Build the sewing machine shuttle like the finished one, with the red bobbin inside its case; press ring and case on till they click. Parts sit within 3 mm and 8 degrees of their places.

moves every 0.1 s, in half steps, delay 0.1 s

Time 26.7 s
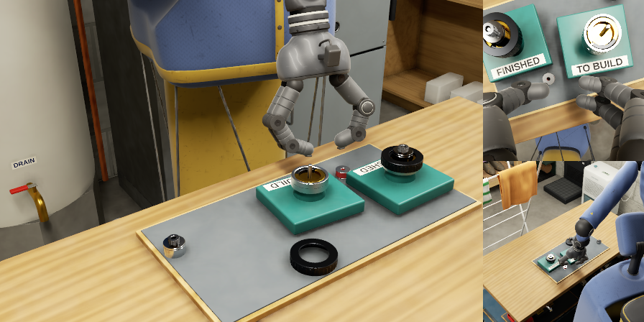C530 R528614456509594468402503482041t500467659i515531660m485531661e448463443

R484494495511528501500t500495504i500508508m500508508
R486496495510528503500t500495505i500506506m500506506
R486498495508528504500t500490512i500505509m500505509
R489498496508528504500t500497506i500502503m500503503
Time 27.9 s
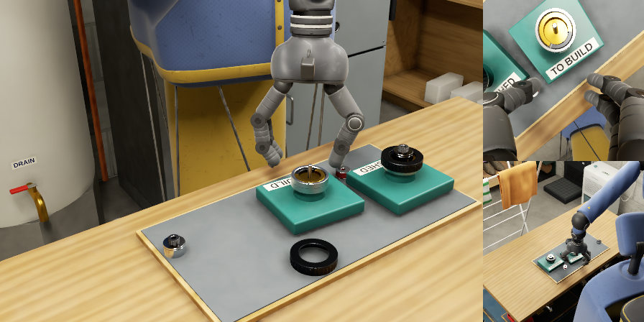C530 R522614454496598480402500520070t500453675i515546676m485546676e445465441

R503508500
R504512502
R502512503e506508495
R501512502
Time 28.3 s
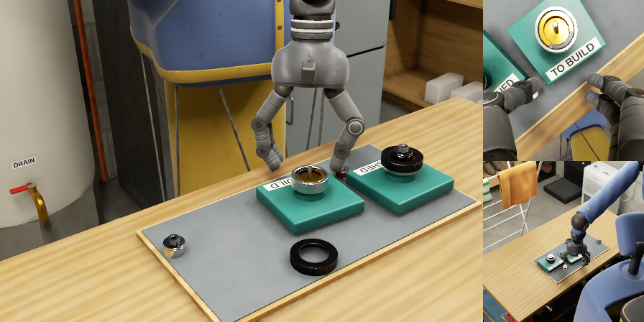C530 R522616454496598480402500520070t500453675i515546676m485546676e446466440

R501508502
R505506506
R509504508
R514502512
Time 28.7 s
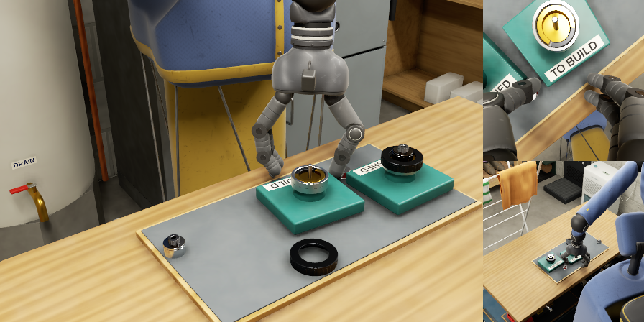C530 R523618454496598480402500520070t500453675i515546676m485546676e447467440

R515498516
R516498518
R515498519
R513498520
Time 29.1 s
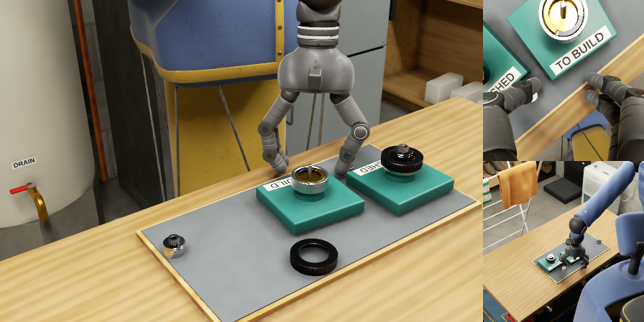C530 R525618457496598480402500520070t500453675i515546676m485546676e451468440

R514498522
R513498523
R510498523
R507498520
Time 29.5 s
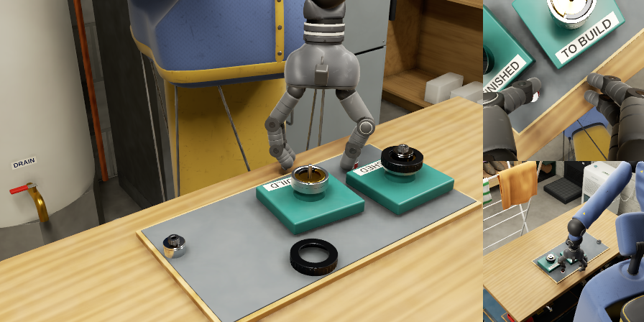C530 R528618461496598479402500520070t500453675i515546676m485546676e456467441

R506496518t500501500i500499500m500499500
R507486512t500504500i500497500m500497500
R510474507t500506499i500495499m500495499e500480513
R515476506498498501500t500507499i500494499m500495499e506482511
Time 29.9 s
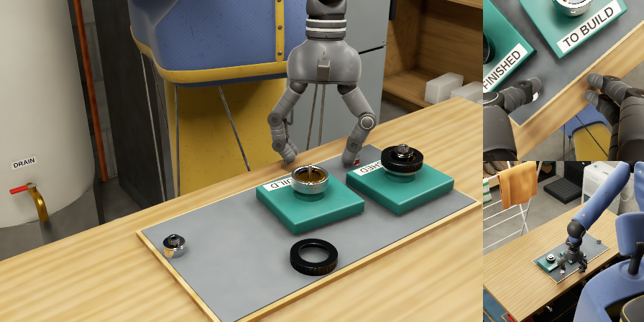C530 R529618464496598479402500520068t500454675i515545676m485545676e458467441

R516484508497494500500t500502493i500495489m500495489e512490509
R520492510492486499500t500504488i500499493m500498493e520494507
R520492510487478500500t500507485i500497488m500496488e529490511
R523494513484472499500t500507492i500501499m500501499e538490514
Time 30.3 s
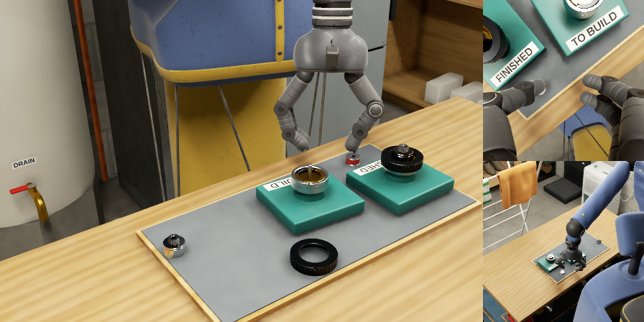C530 R532614465497597477401501515055t500460668i515538668m485538669e461463444

R525494513484470499500t500501504i500499501m500500501
R525498513483470501500t500493507i500497496m500498496
R525500513481472502500t500499499i500489493m500489493
R525500513483476501500t500507493i500490494m500490494
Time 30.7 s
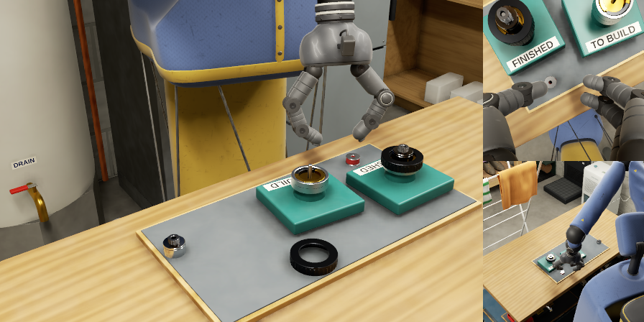C530 R537613467504594466400502494050t500464666i515536666m485537666e470460448

R525498513486480501500t500511493i500491498m500491498
R516498508i500495500
R508498504i500497500
Rt500503500i500501500m500501500
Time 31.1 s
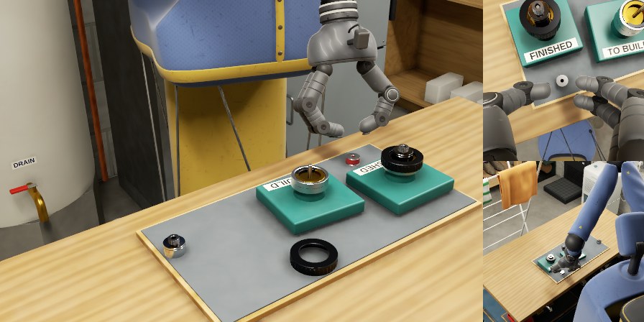C530 R542613469508590458402500480030t500472658i515525660m485525660e480459452

Ri500499500m500499500
R501498502501498502500
R503504498510486507500t500500499
R504510492521474514500t500501500i500498500m500498500e432524464
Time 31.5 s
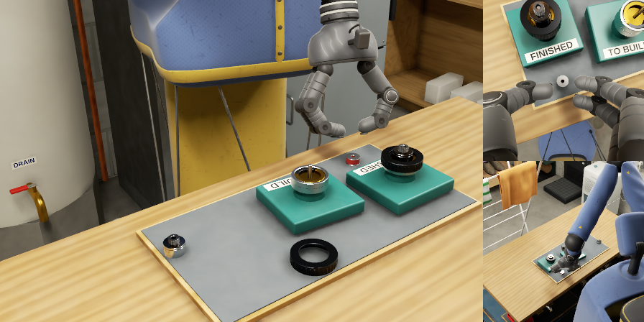C530 R542613469508590458402500480027t500475658i515524660m485524660e480460451

R500514487532462518500t500501500i500499500m500499500e409536454
R503516488540454520500i500499500m500499500e405544452
R504516489542458516500i500499500m500499500
R505518491539468511500
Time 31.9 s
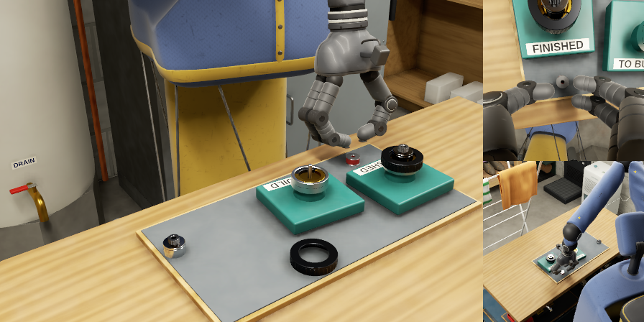C530 R542617467504598479411494455025t500476658i515523660m485523660e465466443

R505520494528482506500t500501500i500499500
R503522498t500502500i500498500m500498500
R502516503t500505500i500495500m500495500
R502506503500500500500
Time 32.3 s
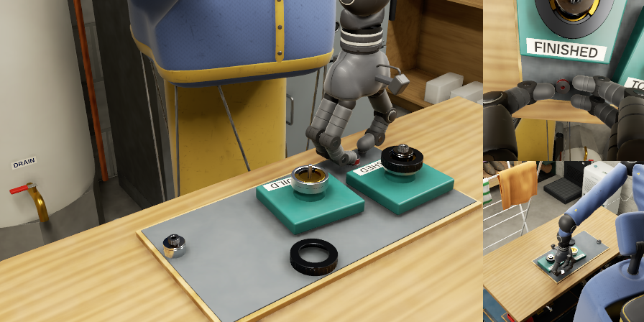C530 R542622466500600500419500441022t500477658i515521660m485521660e458475437

R501498502t500504500i500495500m500495500
Rt500503500i500495500m500495500
Rt500503500i500495500m500495500
Rt500503500i500495500m500495500
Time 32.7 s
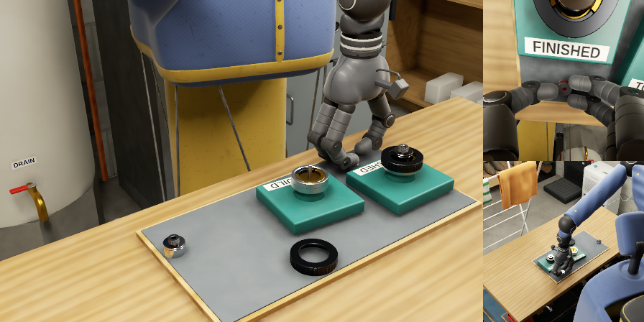C530 R542622466500600500419500441012t500481658i515516660m485516660e458475436

Rt500499500i500501500m500495500
Rm500494500
Rm500494499
Rt500501500i500499500m500499499
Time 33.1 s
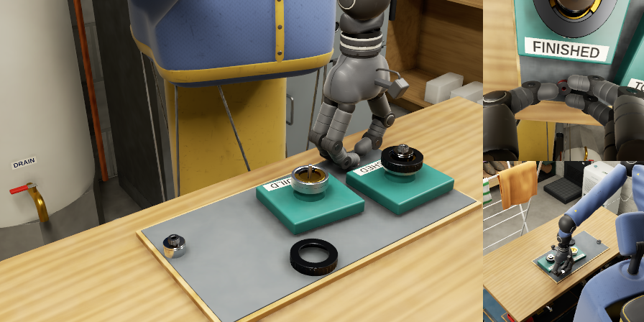C530 R542622466500600500419500441011t500481659i515515660m485513661e458475436

Rt500503499i500497499m500499498
Rt500505498i500496498m500498498
hold
hold
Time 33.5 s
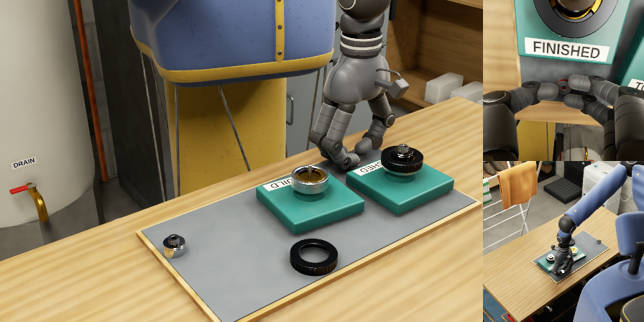C530 R542622466500600500419500441010t500481659i515516661m485511660e458475436

R499484498
R493470490
R482454476
R470448460e438468515
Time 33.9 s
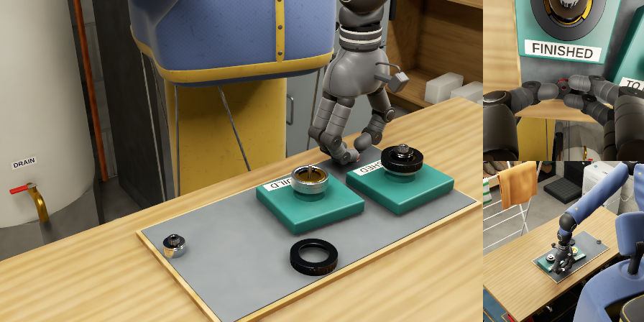C530 R541618464500600500419500441010t500481659i515516661m485511660e455473437

R461446446e429468516
R455448439e425474517
R454452434e427480516
R453456433e431484515
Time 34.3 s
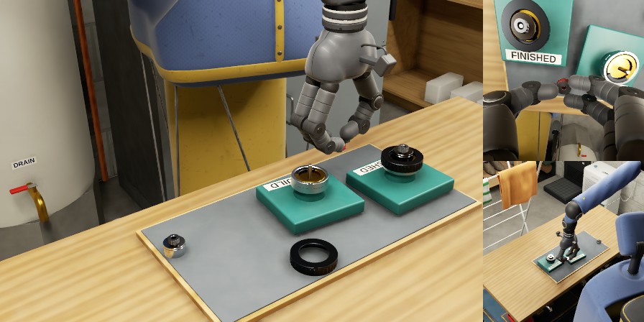C530 R533608452500600500419500441010t500481659i515516661m485511660e441466440

R453464433e439490512
R457476437e449496509
R467494454
R480508470
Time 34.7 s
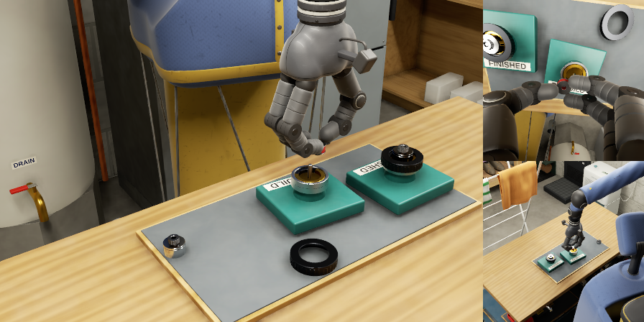C530 R524602438500600500419500441010t500481659i515516661m485511660e428464443

R491510489
hold
Ri500495497m500499499
hold
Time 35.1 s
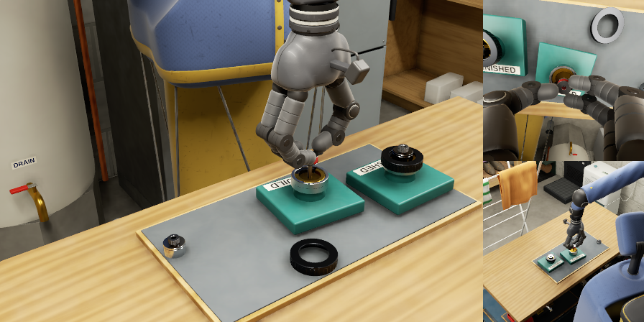C530 R522604435500600500419500441010t500481659i515516661m485511660e425465443

hold
R501500502499500496500
R501504502500500490500
R500506503
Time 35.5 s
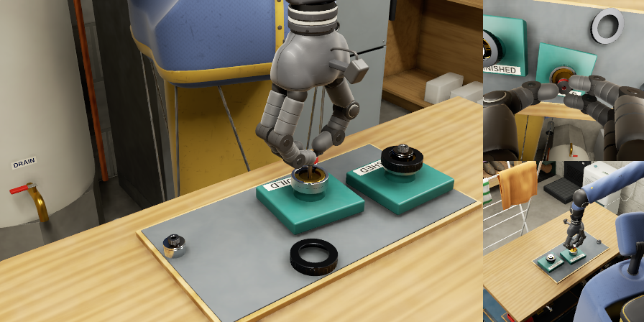C530 R522604435502600500419501442010t500481659i515516661m485511660e425465443

R500506503
R504506502
R504506502
R501510502
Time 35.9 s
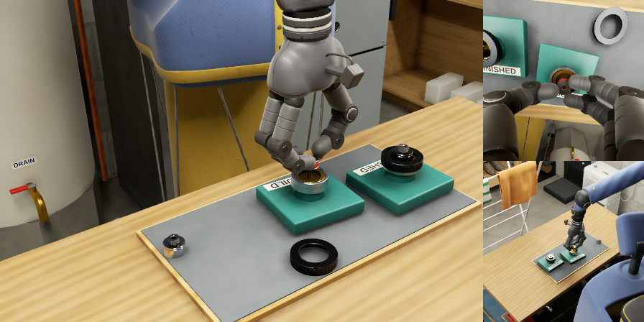C530 R522606435504600500419504441010t500481659i515516661m485511660e422467442

R500514503499498498500
R500514503
R501512502500500500500
R501510502
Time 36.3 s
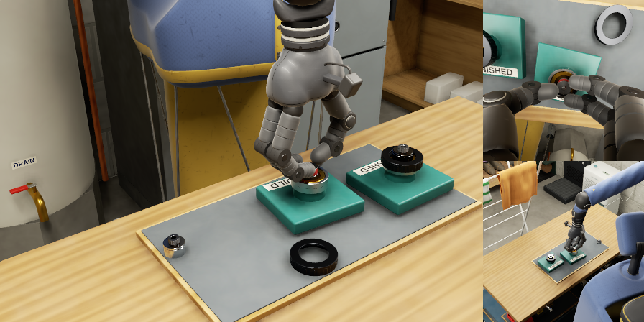C530 R522609435505600500419504441010t500481659i515516660m485511660e422470440

R502508503
hold
hold
R501498502i500494497m500499501
hold
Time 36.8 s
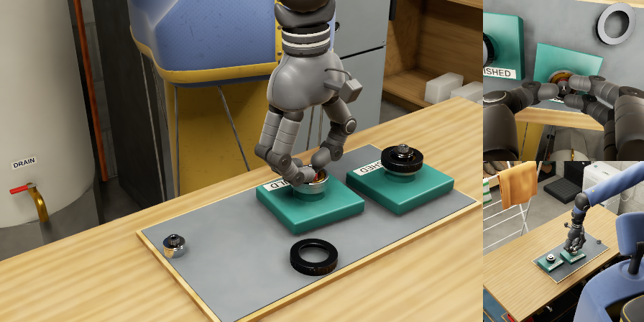C530 R522610435505600500419504441010t500482658i515516660m485511660e422471440

Rt500503498i500495497m500499500
Rt500501499i500498499m500500499
Rt500499500i500501500m500501499
Rt500498500i500503500m500503499
Rt500496500i500504500m500504500
Rt500496500i500505500m500509500
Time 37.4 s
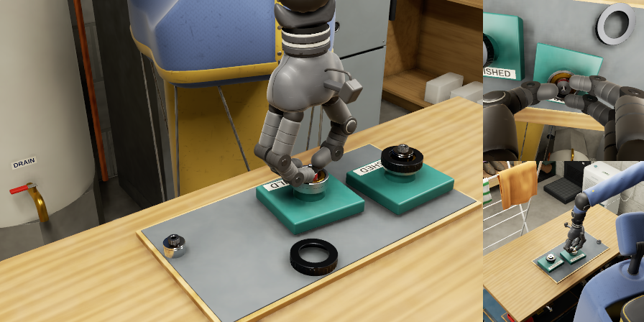C530 R522610435505600500419504441014t500479658i515518660m485514660e422471440

Rt500498500i500503500
hold
hold
hold
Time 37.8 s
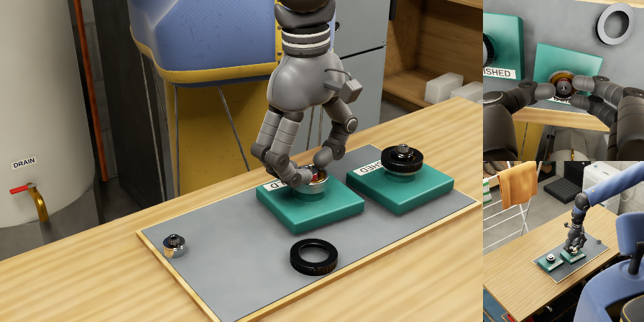C530 R522610435505600500419504441021t500477658i515521660m485521660e422471440

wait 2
R500490497t500497500i500503500m500503500
R500480490m500504500
R499480478496502498500t500492500i500508500m500508500e488492507
R497486470492504496500t500497500i500503499m500503500e485494507
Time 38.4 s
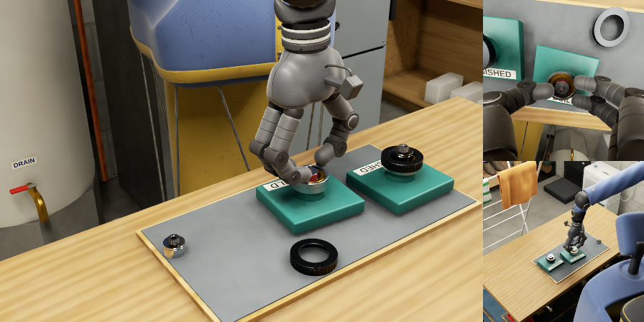C530 R522608433505600500419504441027t500475658i515524660m485524660e422470440

R494492462485506494500t500490501i500510499m500509500
R493492458478506491500t500498500i500502500m500502500
R492496453473508488500t500493503i500510505m500510505
R492500450469508486500t500494503i500506504m500507504
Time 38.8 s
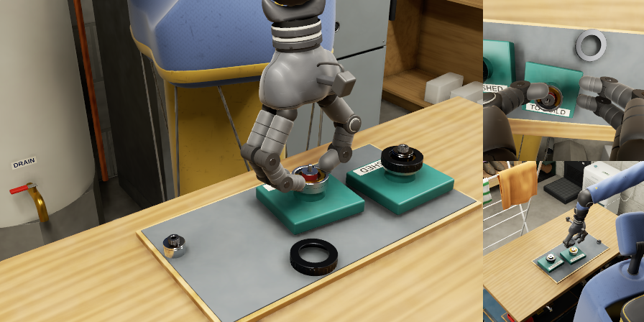C530 R520607424510599488417502444041t500468659i515531660m485531660e417469442

R491510442464510482500t500492508i500508508m500509508
R491518439460512480500m500505505
R491524452467510483500t500498504i500503504e458556482
R494528469475506487500e461572475
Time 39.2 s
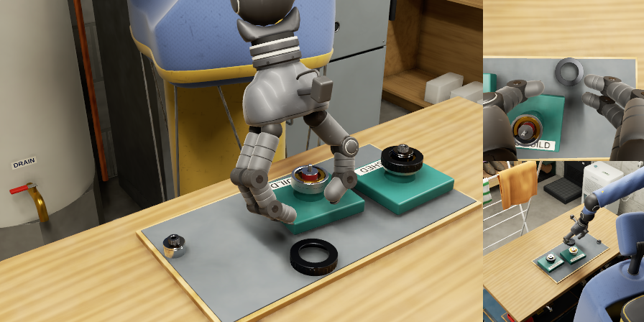C530 R519610410522590461413500451059t500459667i515540669m485541669e408476440

R499518486487504493500e473556481
R500506497
R502498503497500500500t500498500
hold
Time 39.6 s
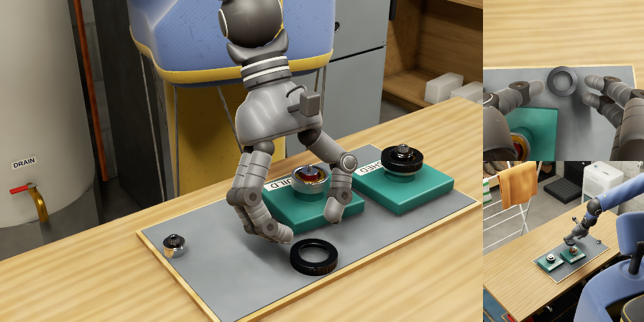C530 R518613408524587456412500452059t500460667i515541669m485541669e405482437

hold
R505504496512500506500
R508508491525500513500
R512512486540500522500
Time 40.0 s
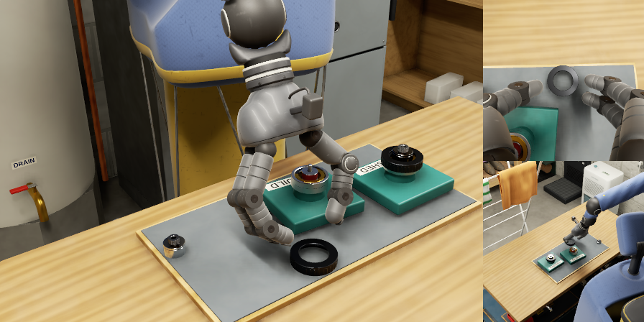C530 R519614407522589460412500452060t500458667i515541669m485541669e406482437

R512512486549500525500
R511512489548500523500e575504480
R508512491541500521500
R506514495525500513500
